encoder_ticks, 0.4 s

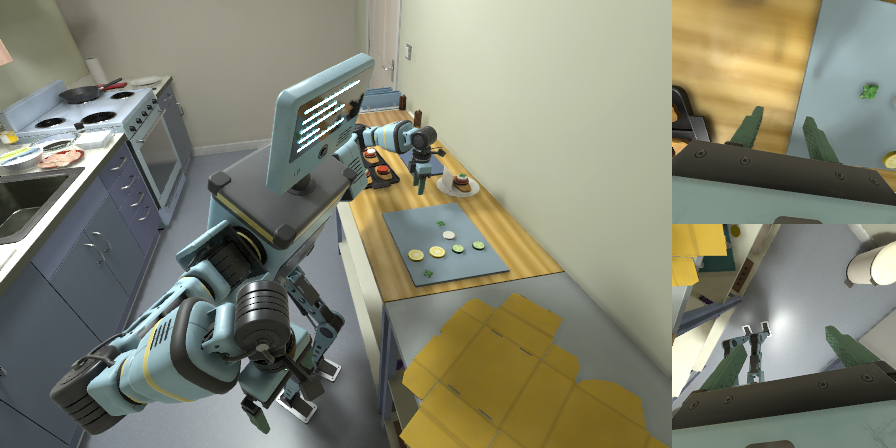R joints 156 77 -95 113 112 -115 41, 378 -411 256, 0 0 -100, 0 -100 0, 110. L joints -44 68 85 123 91 -103 49, 276 538 91, 0 0 -100, 59 -80 0, 56. Torso joints 390. Base. Camera 613 -579 823, -43 65 -62, 86 52 -6
3821,2919,968,3332,3318,737,2512,110,1544,2827,3016,3452,3084,873,2602,56,390,0,0,2048

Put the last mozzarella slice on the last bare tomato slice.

3820,2919,967,3332,3318,738,2512,110,1556,3014,2956,3429,3108,935,2766,56,390,0,0,2048
